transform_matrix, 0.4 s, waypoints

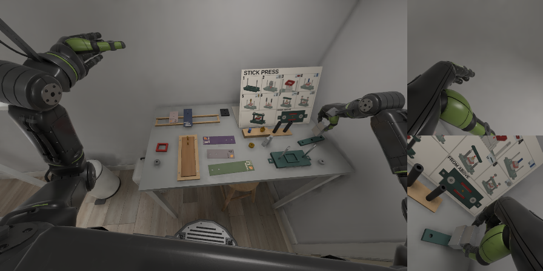R 572 -485 137, 2 -22 -98, 99 11 -1, 19, tips 15 22 124, 15 68 125, 7 45 63, -10 42 56, -22 41 51. L 491 299 458, 85 -53 -5, -53 -85 4, 96, tips 15 12 123, 21 -106 124, 4 -106 125, -13 -107 122, -28 -104 102. Base. Camera 99 6 578, 63 6 -77, 10 -100 0
right matrix: -0.113 0.993 0.020 0.572 0.969 0.114 -0.218 -0.485 -0.219 -0.005 -0.976 0.137; gripper: 0.019; thumb: 0.015 0.022 0.124; index: 0.015 0.068 0.125; middle: 0.007 0.045 0.063; ring: -0.010 0.042 0.056; little: -0.022 0.041 0.051
left matrix: 0.061 -0.531 0.845 0.491 0.008 -0.846 -0.532 0.299 0.998 0.039 -0.048 0.458; gripper: 0.096; thumb: 0.015 0.012 0.123; index: 0.021 -0.106 0.124; middle: 0.004 -0.106 0.125; ring: -0.013 -0.107 0.122; little: -0.028 -0.104 0.102
base: 0.000 0.000 0.000

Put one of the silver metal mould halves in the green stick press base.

right matrix: -0.601 0.790 0.124 0.543 0.772 0.613 -0.167 -0.456 -0.208 -0.004 -0.978 0.156; gripper: 0.004; thumb: 0.016 0.039 0.120; index: 0.018 0.051 0.120; ring: -0.011 0.042 0.056; little: -0.021 0.041 0.051
left matrix: 0.061 -0.531 0.845 0.491 0.008 -0.847 -0.532 0.299 0.998 0.039 -0.047 0.457
